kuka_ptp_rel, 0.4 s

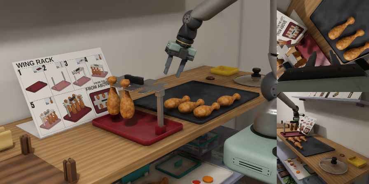R joints -24 -3 -17 127 13 39 33, 442 80 185, 30 19 -94, -52 -79 -33, 43. Torso joints 489. Camera -421 1143 514, 68 -68 -29, -71 -70 -3

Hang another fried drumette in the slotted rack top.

PTP_REL {A1 8.71, A2 2.90, A3 -10.51, A4 0.64, A5 12.97, A6 11.24, A7 -15.10}
